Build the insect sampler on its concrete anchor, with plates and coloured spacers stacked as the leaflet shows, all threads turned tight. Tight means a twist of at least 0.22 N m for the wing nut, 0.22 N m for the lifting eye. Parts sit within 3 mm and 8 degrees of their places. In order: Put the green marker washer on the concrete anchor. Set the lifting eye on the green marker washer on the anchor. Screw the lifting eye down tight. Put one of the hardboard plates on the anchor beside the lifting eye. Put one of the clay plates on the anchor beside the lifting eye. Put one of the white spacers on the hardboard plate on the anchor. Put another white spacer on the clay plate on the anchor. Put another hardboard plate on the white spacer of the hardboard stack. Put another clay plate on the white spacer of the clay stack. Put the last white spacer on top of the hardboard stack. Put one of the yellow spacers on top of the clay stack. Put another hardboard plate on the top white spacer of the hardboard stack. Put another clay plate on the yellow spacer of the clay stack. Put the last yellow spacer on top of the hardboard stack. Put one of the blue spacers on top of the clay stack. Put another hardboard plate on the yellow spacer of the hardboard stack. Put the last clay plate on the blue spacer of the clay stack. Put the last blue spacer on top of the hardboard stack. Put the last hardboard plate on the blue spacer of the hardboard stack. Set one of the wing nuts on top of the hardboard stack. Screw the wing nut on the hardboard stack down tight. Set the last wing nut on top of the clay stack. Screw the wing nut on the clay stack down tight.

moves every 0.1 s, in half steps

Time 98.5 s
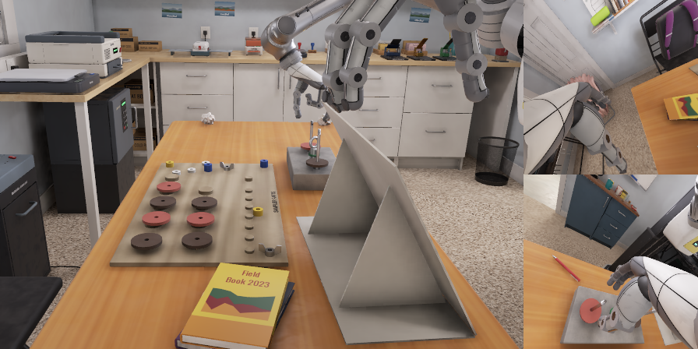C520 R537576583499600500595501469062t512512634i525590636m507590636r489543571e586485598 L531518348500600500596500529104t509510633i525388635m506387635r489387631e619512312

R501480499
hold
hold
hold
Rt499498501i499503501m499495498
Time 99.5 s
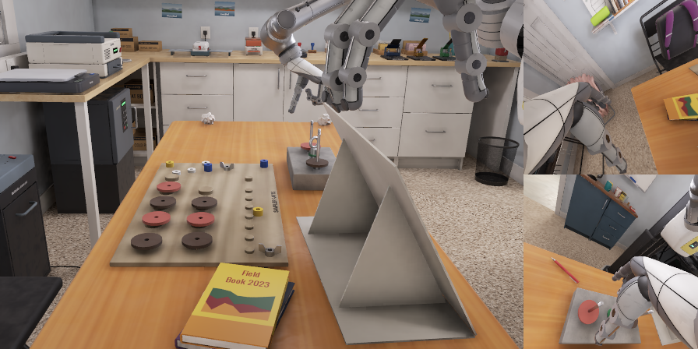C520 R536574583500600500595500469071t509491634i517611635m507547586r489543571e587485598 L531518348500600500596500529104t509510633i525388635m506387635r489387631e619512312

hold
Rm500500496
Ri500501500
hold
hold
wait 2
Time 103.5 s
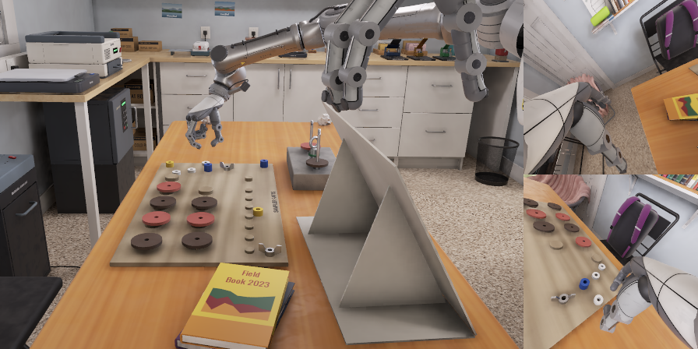C520 R462601579509599486415500447017t516527622i518574624m507547580r489544571e553518575 L531518349500600500596500529104t509510633i525388635m506387635r489387631e619512312

R503496497501500501500
hold
hold
hold
R503508492
R503520486
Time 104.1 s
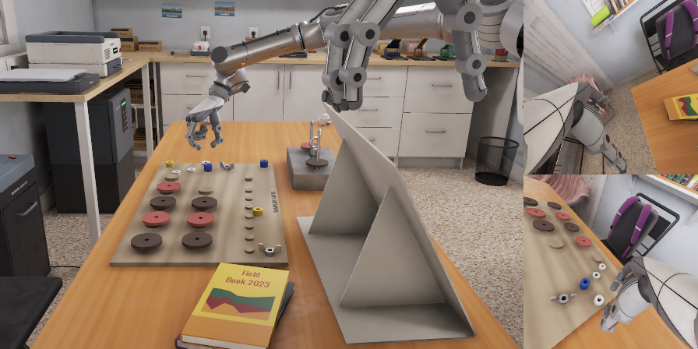C520 R462602578508599487415500447017t516527622i518574624m507547580r489544571e553518575 L531518348500600500596500529104t509510633i525388635m506387635r489387631e619512312

R502530482
R501534480
R502530485
R502524490
R503520497
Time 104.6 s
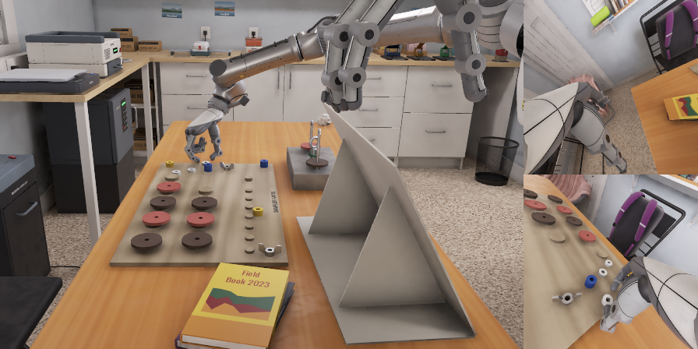C520 R461611575508599487415500447017t516527622i518574624m507547580r489544571e552524572 L531518348500600500596500529104t509510633i525388635m506387635r489387631e619512312

R504518499
R503510497
R503500497
Ri499500500
Rt500502500i499499500
Rt501505500i500496500
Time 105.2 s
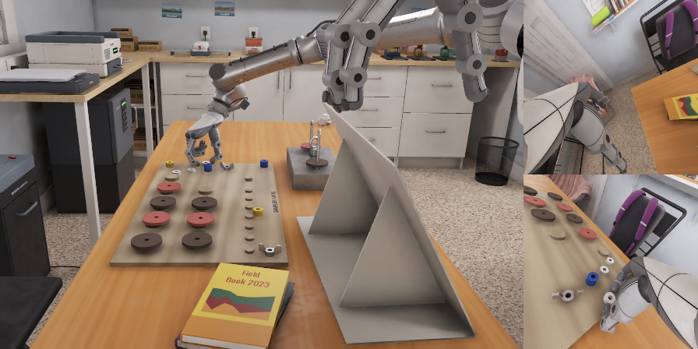C520 R461612575508599487415500447017t516527622i517574623m507547580r489544571e551526571 L531518348500600500596500529104t509510633i525388635m506387635r489387631e619512312

hold
Rt501505500i501496500
Rt501504500i501496500
Rt500504500
Rt501504501i500496501
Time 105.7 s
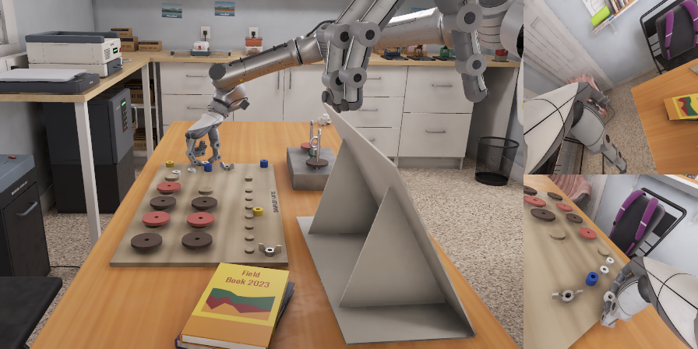C520 R461613575508599487415500447008t517534622i519569623m507547580r489544571e551526571 L531518348500600500596500529104t509510633i525388635m506387635r489387631e619512312

Rt500501500i499500500
Rt500503499i500497499m500500498r500500498
Rt500504498i500496498m500500496r500500497
Rt500505499i501495499r500500497
Rt500504499m500500497r500500497
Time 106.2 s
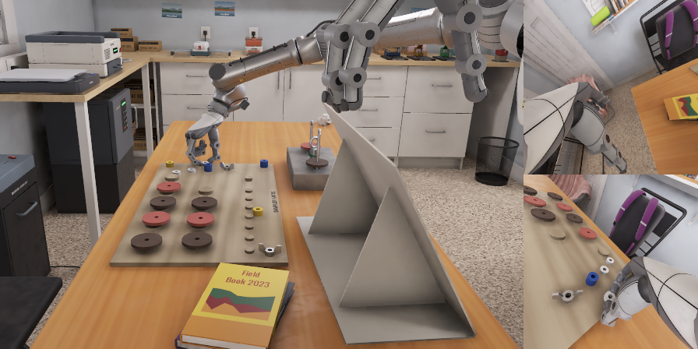C520 R461613575508599487415500447006t517535622i518568623m507547577r489544569e551526571 L531518348500600500596500529104t509510633i525388635m506387635r489387631e619512312

Rt500504499m500500497r500500497
Rt500504499m500500497r500500497
Rt500504499m500500497r500500497
Rt500504499m500500497r500501497
R504490499
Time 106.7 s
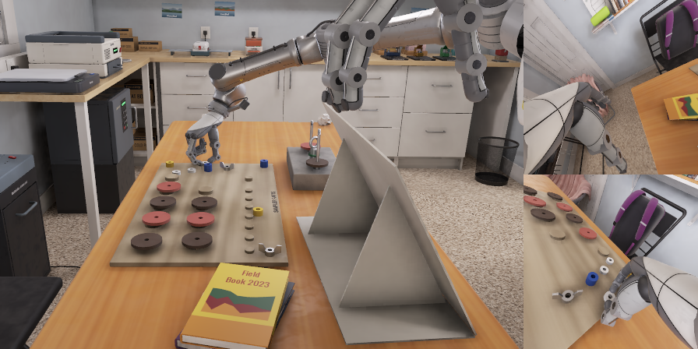C520 R461613575508599487415500447006t517535622i519568623m507547572r489544564e551526571 L531518348500600500596500529104t509510633i525388635m506387635r489387631e619512312

R504480499t500504499m500501498r500501498
R503464497
R507450496500498500500
R522432491500490500500t500503499i500497499r500501500
R540422482500480500500t500502499m500500501r500500502
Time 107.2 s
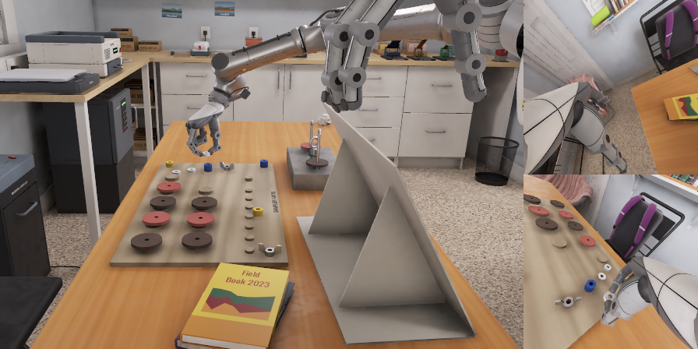C520 R463603575509599487417500445006t517535622i518568624m507548570r489545562e555518577 L531518348500600500596500529104t509510633i525388635m506387635r489387631e619512312

R558420474500470500500m500500502
R568424470500462500500t500503499
R571428467497460500500t500505499i501496498
R572430466499460499500t500505499i501495498m500500499r500501499e532452525
R572434466499460499500t500505499m500500498e529454520
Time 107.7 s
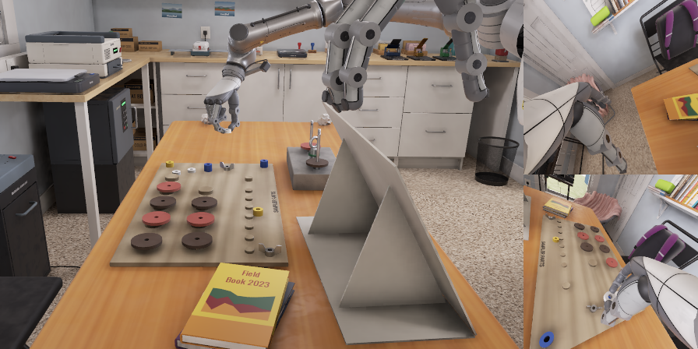C520 R479585568511599491438500422006t517535622i518568623m507548572r489545564e567502589 L531518348500600500596500529104t509510633i525388635m506387635r489387631e619512312

R573438468499460499500t500505499r500501498
R572446469497460497500t500505499
R572454469497460497500
R572462466499458499500
R572466466499458499500
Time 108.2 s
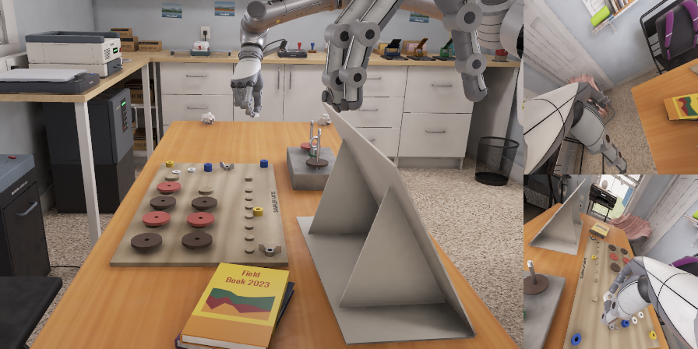C520 R496573561514599495465500406006t517535622i518568623m507548570r489546562e577492594 L531518348500600500596500529104t509510633i525388635m506387635r489387631e619512312

R572472466500460497500
R572478469500460497500t500505498
R572484469499460499500t500505498
R572490466497460497500t500505498
R573496468499460499500t500505499
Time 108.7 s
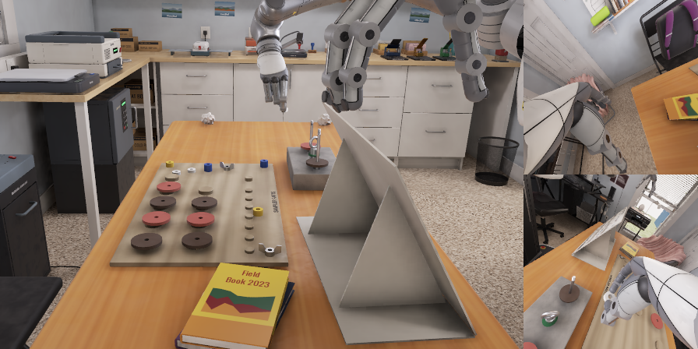C520 R516568552515599501504500400006t517535622i518568623m507548570r489546562e583487596 L531518348500600500596500529104t509510633i525388635m506387635r489387631e619512312

R572500466500460497500t500504499
R568500470500462497500t500504499
R559500473499466499500t500505498
R546502479499476499500t500505498
R530502486499484499500t500505499
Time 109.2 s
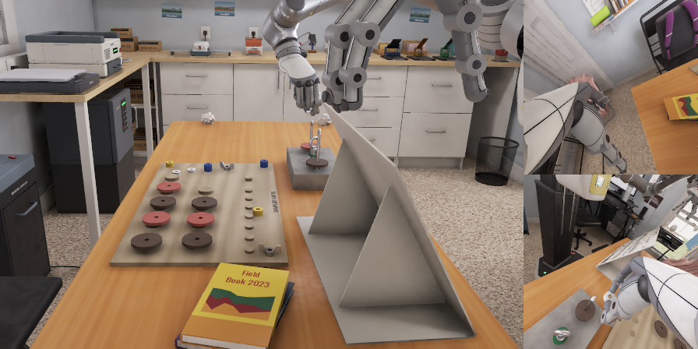C520 R532568545514599505534500406006t517535622i518568623m507548570r489546562e586485597 L531518348500600500596500529104t509510633i525388635m506387635r489387631e619512312

R516500494t499504499i500496499
Rt499502499i500497499m500500501r500499501
Rt499503499m500500502r500499502
Rt499503499
Rt499503499m500500502r500500502
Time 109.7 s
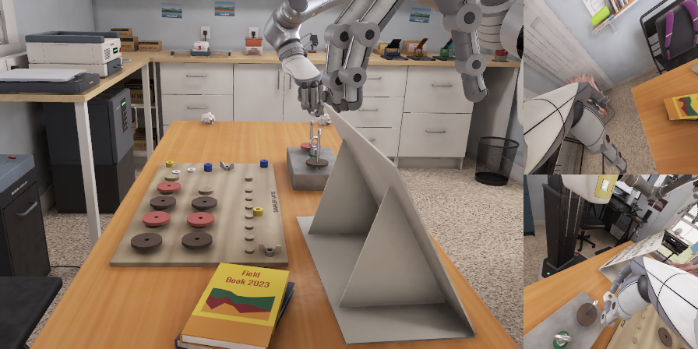C520 R534568545514599505537500407007t517535622i518568623m507548572r489545563e586485597 L531518348500600500596500529104t509510633i525388635m506387635r489387631e619513312

Rt499503499
Rt499503499
Rt499503499
Rt499503499
Rt499503499r500499501
R504498499t499503499
R511506503t499503499
R520516506t499503499
R520522506t499503499
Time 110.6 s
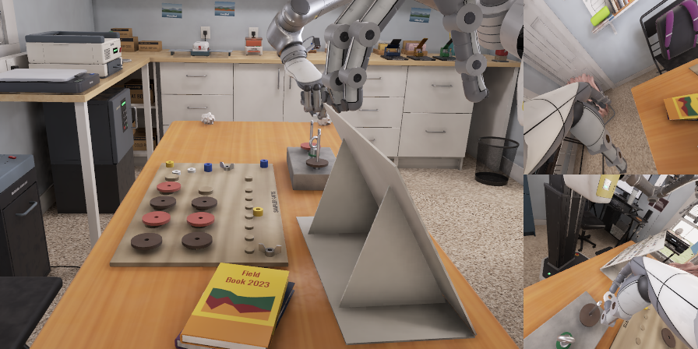C520 R536571545515599505537500407007t517535622i518568623m507548573r489544566e587485598 L531518348500600500596500529104t509510633i525388635m506387635r489387631e619513312

R515524505t499503499
R510522502t499503499
R506520500t499503499
R503516500t499503499
R503512500t499503499
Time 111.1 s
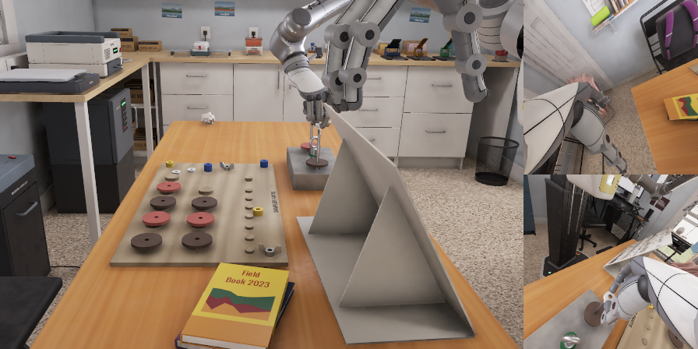C520 R537576546515599505537500407007t517535622i518568623m507548573r489544566e586486598 L531518348500600500596500529104t509510633i525388635m506387635r489387631e619513312

R501508499t499503499
R501506499t499503499
R501504499t499503499
Rt499503499
Rt499503499
Rt499503499
Rt499503499
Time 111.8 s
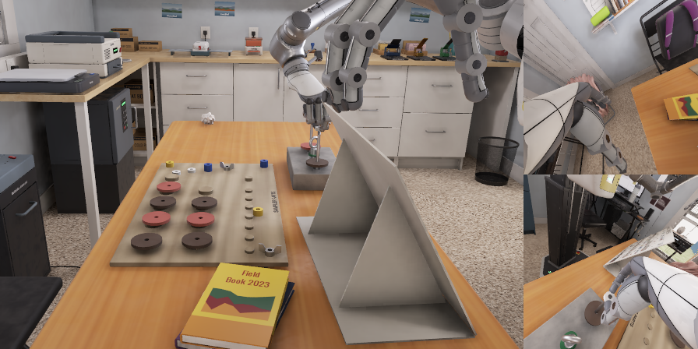C520 R537578546515599505537500407007t517535622i518568623m507548573r489544566e586487598 L531518348500600500596500529104t509510633i525388635m506387635r489387631e619513312

R503506500t499503499
R503516500t499503499
R501530499t499503499
R501540499t499503499e478516493
R503552500t499503499
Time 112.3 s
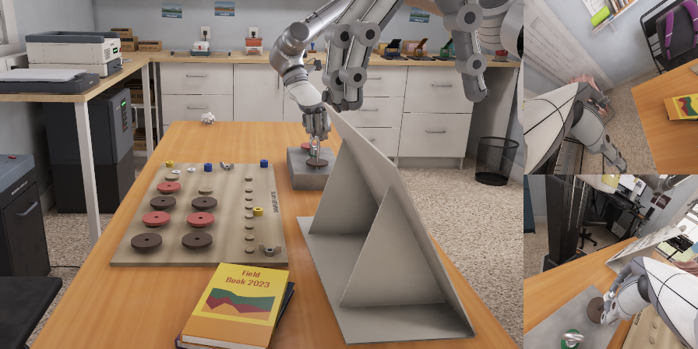C520 R537584546515599505537499407007t517535622i518568623m507548573r489544566e583490597 L531518348500600500596500529104t509510633i525388635m506387635r489387631e619512312

R501560499t499503499
R503560500t499503499
R503550500t499504499
R504532499t499504499i501496498r500501499
R503516500t499503499i501497499
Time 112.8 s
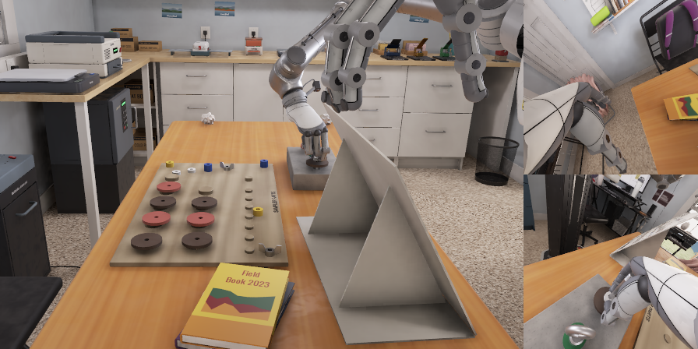C520 R537598546515599505537499407007t517535622i518567623m507548573r489545565e579496596 L531518348500600500596500529104t509510633i525388635m506387635r489387631e619512312

R501504499t500501500i500499500r500500499
R501500499t500499500i500501500r500499501
hold
Rt500499500i500501500
Rt500499500i500501500
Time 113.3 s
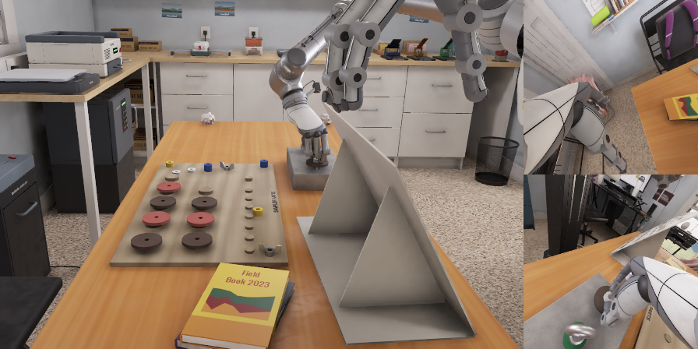C520 R537599546515599505537500407009t517533622i518569623m507548573r489544566e578497596 L531518348500600500596500529104t509510633i525388635m506387635r489387631e619512312

Rt499497500i499503500
Rt499496500i499504500
Ri499502500m500499503r500500502
Ri500501500m500499505r500499504
R503496500t500499500m500500505r500499504
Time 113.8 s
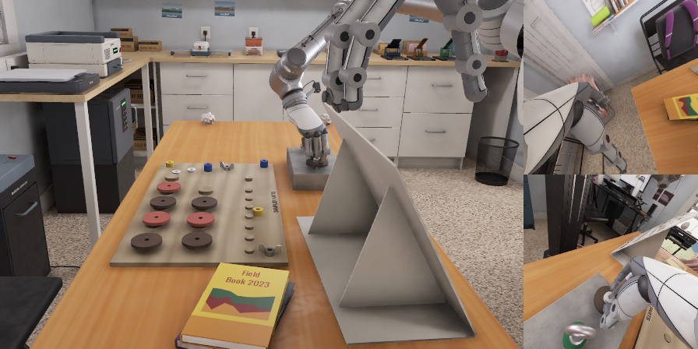C520 R537599546515599505537500407014t516529622i518573623m507547577r489543569e578497596 L531518348500600500596500529104t509510633i525388635m506387635r489387631e619512312

R503482500m500500504r500500503
R501462499r500500502
R501434499
R501412499m500500501
R501398499
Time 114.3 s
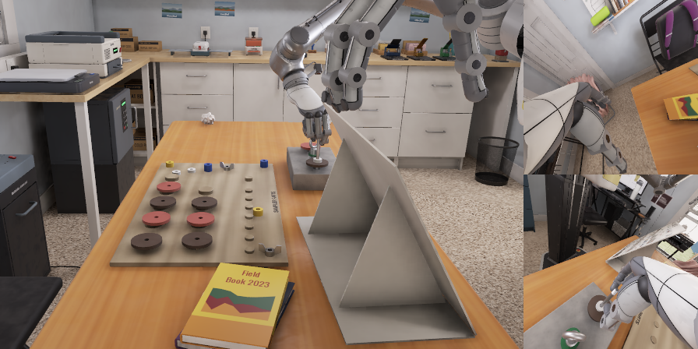C520 R537584546514599505537500407014t516529622i518573623m507547580r489543571e583491597 L531518348500600500596500529104t509510633i525388635m506387635r489387631e619512312

R496396501500504500500t500499500i500501500
R470414506501522499500
R440438509500540497500t500499500
R422464510499552499500
R415484511500558500500
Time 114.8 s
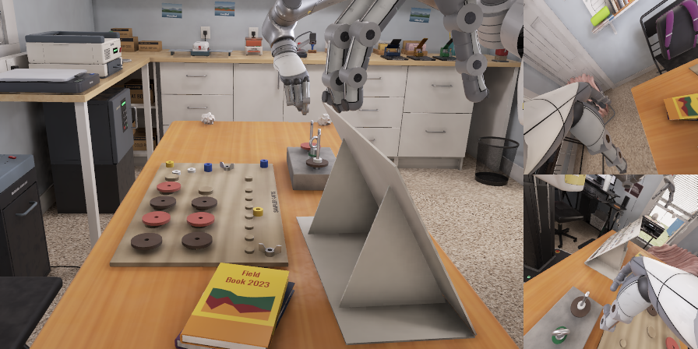C520 R524567547516599501508500400016t516528622i518574624m507547580r489543571e587485597 L531518348500600500596500529104t509510633i525388635m506387635r489387631e619512312

R413494512500560500500
R413498515499560501500
R415504514500560503500
R413510512501560501500e476508489
R413518512501560501500e472512488
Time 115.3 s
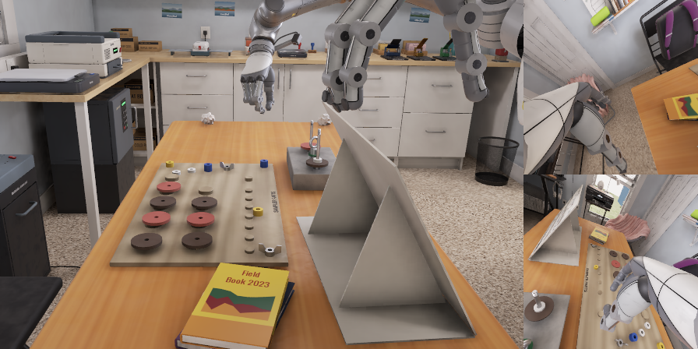C520 R501568551515599493456500410016t516528622i518574624m507547580r489543571e582488596 L531518348500600500596500529104t509510633i525388635m506387635r489387631e619512312

R412524511501562504500
R415534514501562504500
R415540514501560504500
R415546511503560503500
R415550511503562503500
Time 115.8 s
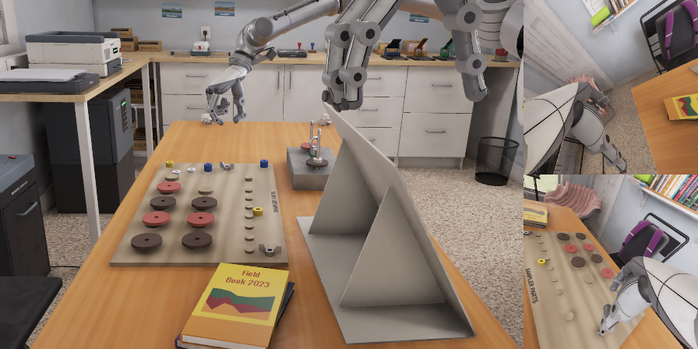C520 R480577553511599487419501441016t516528622i518574624m507547580r489543571e573494592 L531518348500600500596500529104t509510633i525388635m506387635r489387631e619512312

R415550511503562503500
R413550512501560504500e442526461
R413550512501560504500
R415550508501558504500
R425552507503554503500
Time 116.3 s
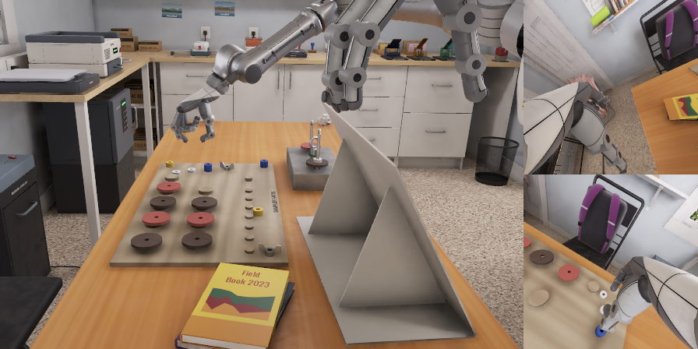C520 R455592556502599483400502496016t516528622i518574624m507547580r489543571e559501582 L531518348500600500596500529104t509510633i525388635m506387635r489387631e619512312

R436550507504544504500
R460544504504528504500
R483536502503514503500
R497520503
hold
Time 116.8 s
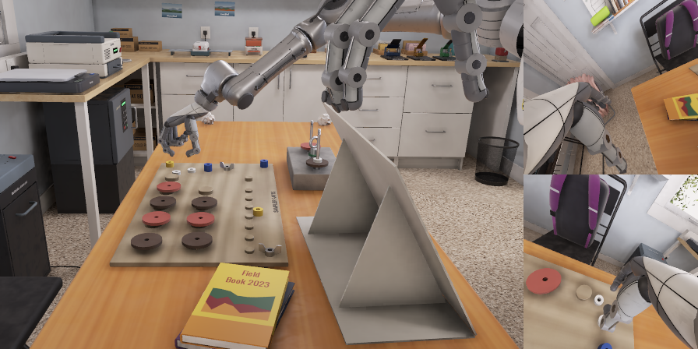C520 R447601557499599485401501514016t516528622i518574624m507547580r489543571e552511575 L531518348500600500596500529104t509510633i525388635m506387635r489387631e619512312

hold
hold
R503498497
hold
hold
hold
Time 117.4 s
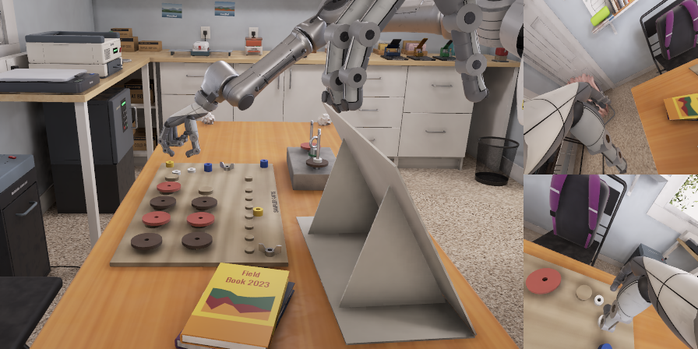C520 R447601557498599485401500514016t516528622i518574624m507547580r489543571e552512575 L531518348500600500596500529104t509510633i525388635m506387635r489387631e619512312

R499508496
R493520490
R492530486
R492534486
R493532490
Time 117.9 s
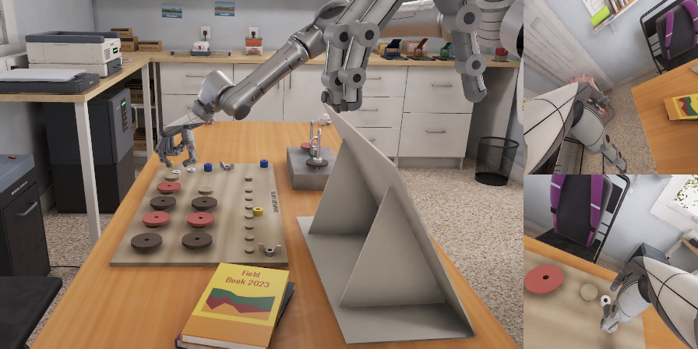C520 R445608555499599485401501514016t516528622i518574624m507547580r489543571e550516572 L531518348500600500596500529104t509510633i525388635m506387635r489387631e619512312

R497526494
R501522499
R503518500
hold
R503500497
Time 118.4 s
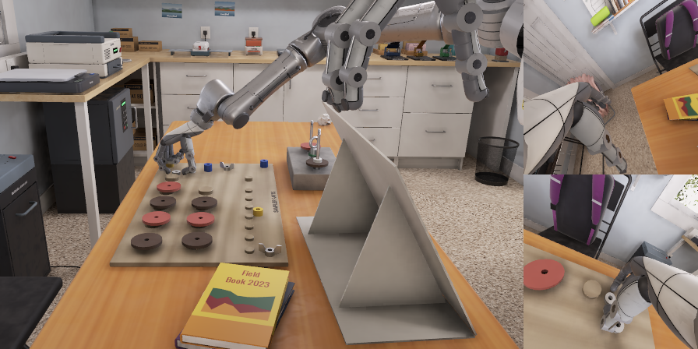C520 R444612555498599485401500514016t516528622i518574623m507547580r489543571e549521569 L531518348500600500596500529104t509510633i525388635m506387635r489387631e619512312

hold
Rt500502500i500499500
Rt501505500i500496500
R504500499
Rt501505500i500496500
Rt501505500i501496500
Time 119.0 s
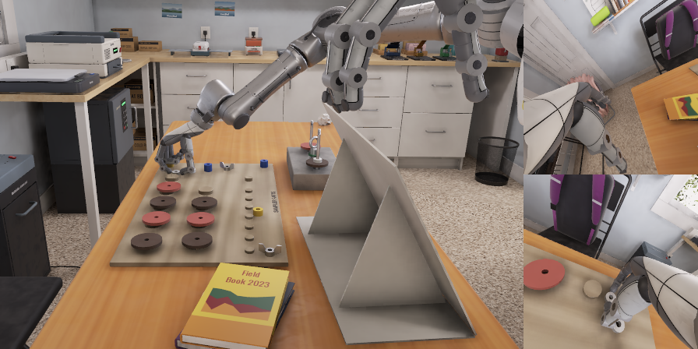C520 R444613554498599485401500514009t517533622i518570623m507547580r489543571e549521569 L531518348500600500596500529104t509510633i525388635m506387635r489387631e619512312

Rt501505500i501496500
Rt500501500i500501500
Rt500502499i500498499m500500499r500500499
Rt500504498i500496498m500500496r500500497
Rt500504499
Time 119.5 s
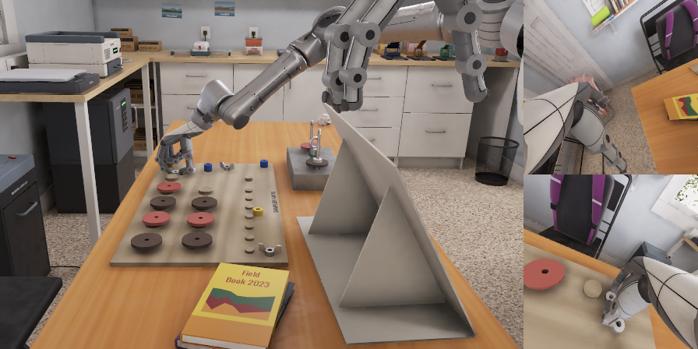C520 R444613554498599485401500514006t517535622i518569623m507547578r489543569e549521569 L531518348500600500596500529104t509510633i525388635m506387635r489387631e619512312

Rt500504499m500500496r500500497
Rt500504499m500500497r500500497
Rt500503499m500500497r500500497
Rm500500497r500500497
R501490499
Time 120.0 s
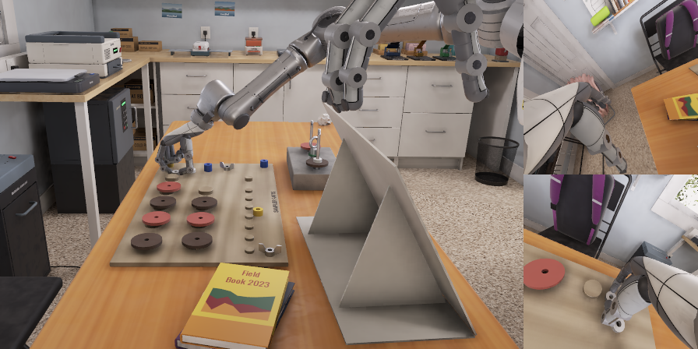C520 R444613554498599485401500514006t517535622i518569622m507547573r489543565e549521569 L531518348500600500596500529104t509510633i525388635m506387635r489387631e619512312

R503478500m500501497r500501498
R504462499e498474504
R507450499499498501500e504464510
R527434505499482501500r500501499
R552426515500466500500
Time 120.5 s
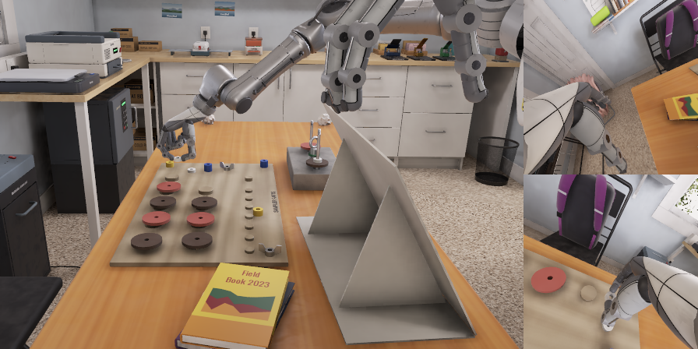C520 R447601556499599485400500506007t517535622i518569622m507548570r489545563e551513574 L531518348500600500596500529104t509510633i525388635m506387635r489387631e619512312

R573428523500452500500
R584438523500444497500
R588440522500438497500
R590438521499436499500
R591434522497436497500
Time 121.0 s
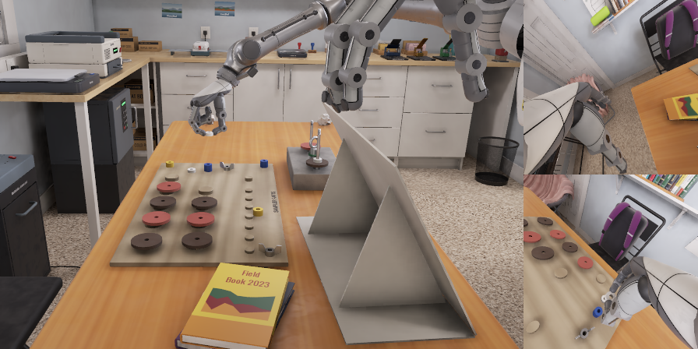C520 R469586562505599487410499456007t517535622i518569622m507548570r489545562e566500588 L531518348500600500596500529104t509510633i525388635m506387635r489387631e619512312

R591434522497434497500
R590436523497434497500
R590438523497436497500
R590446523497436497500e522476509
R590454523499436496500
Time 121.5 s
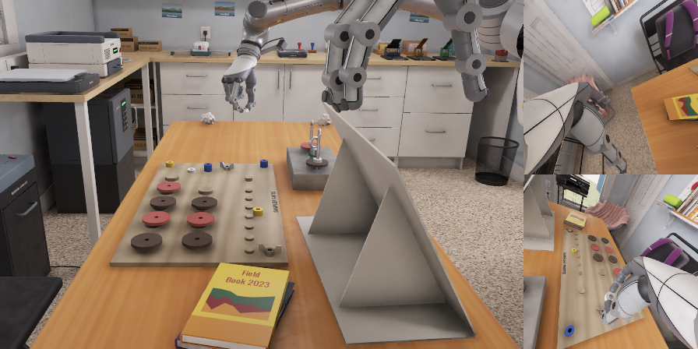C520 R492571569512599492448500415007t517535622i518569622m507548570r489545562e578494595 L531518348500600500596500529104t509510633i525388635m506387635r489387631e619512312

R590464523499436496500
R591474525499436496500
R591484525499436496500
R592490524500436497500
R592494524500436497500
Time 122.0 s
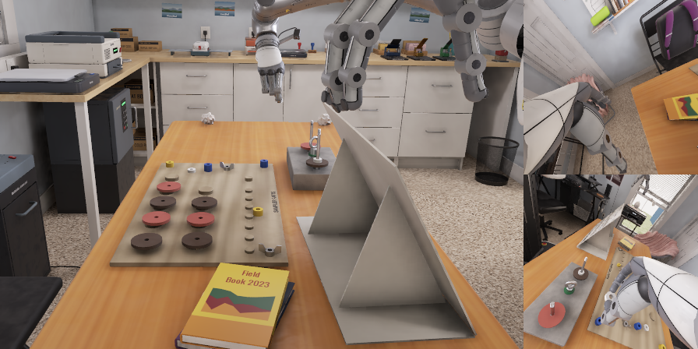C520 R515566576514599501502501400007t517535622i518569622m507548570r489545562e584489597 L531518348500600500596500529104t509510633i525388635m506387635r489387631e619512312

R592500524499436496500
R585506522499440496500
R576514520500446497500
R553520513500462497500
R528526507500480497500
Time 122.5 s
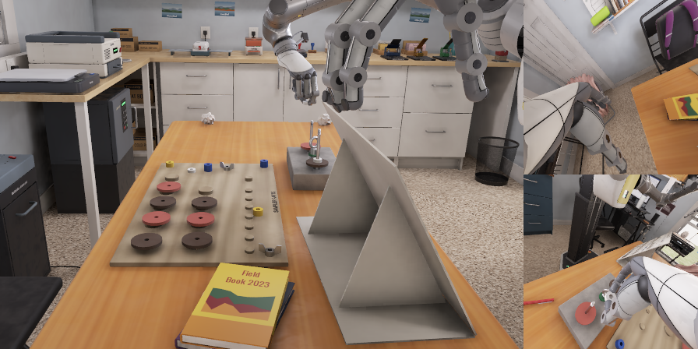C520 R532570581514599507544500410007t517535622i518569622m507548570r489545562e589485599 L531518348500600500596500529104t509510633i525388635m506387635r489387631e619512312

R510520502
hold
hold
hold
hold
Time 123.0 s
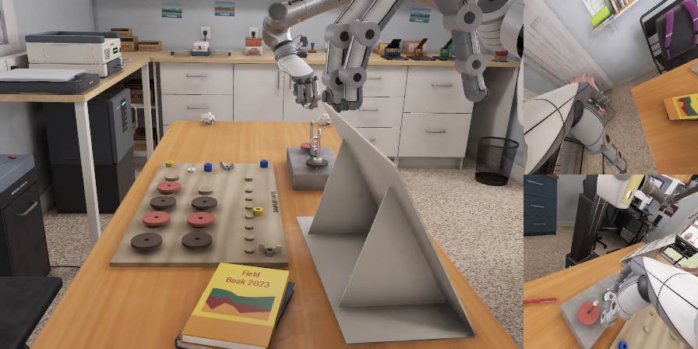C520 R533572582514599507545500411007t517535622i518569622m507548570r489545562e589487599 L531518348500600500596500529104t509510633i525388635m506387635r489387631e619512312

hold
hold
R511508503
R521518508
R522522509
R517522506
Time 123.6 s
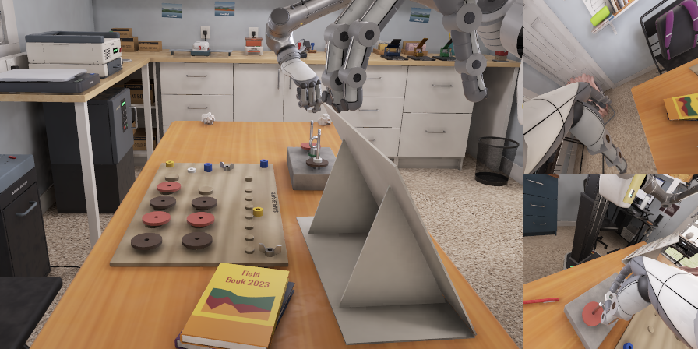C520 R536575583514599507545500411007t517535622i518569622m507548570r489545562e589486599 L531518348500600500596500529104t509510633i525388635m506387635r489387631e619512312

R510522502
R506520500
R503516500
R503512497
R503508497
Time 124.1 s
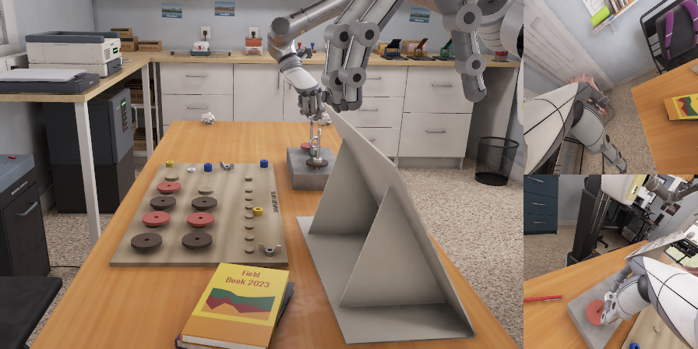C520 R537580584514599507545499411007t517535622i518569622m507548570r489545562e589488599 L531518348500600500596500529104t509510633i525388635m506387635r489387631e619512312

R503506500
hold
hold
hold
R503506497
